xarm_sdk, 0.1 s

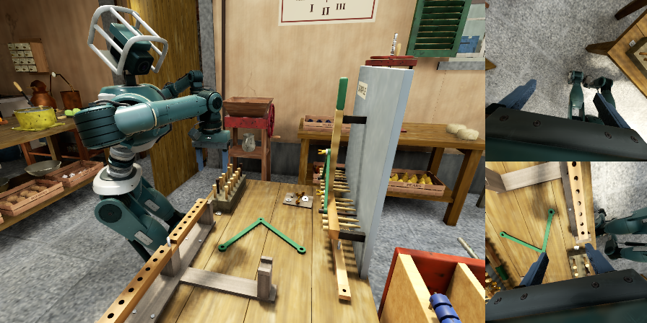R 298 -370 255, 0 0 -100, -90 44 0, 71. L 298 279 294, 0 0 -100, 0 -100 0, 110. Base. Camera 223 -1120 571, 21 91 -37, 97 -23 -1
right.set_servo_cartesian([297.9, -370.4, 254.8, 180.0, 0.0, -115.9])
right.set_gripper_position(546)
left.set_servo_cartesian([298.1, 279.4, 294.3, 180.0, 0.2, 0.1])
left.set_gripper_position(850)
base.move(0.0, 0.0, 0.0)

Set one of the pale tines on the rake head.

right.set_servo_cartesian([300.1, -353.9, 245.8, 180.1, 0.1, -116.4])
right.set_gripper_position(261)
left.set_servo_cartesian([298.1, 279.5, 294.2, 180.0, 0.2, 0.1])
base.move(-0.2, -0.1, 0.0)
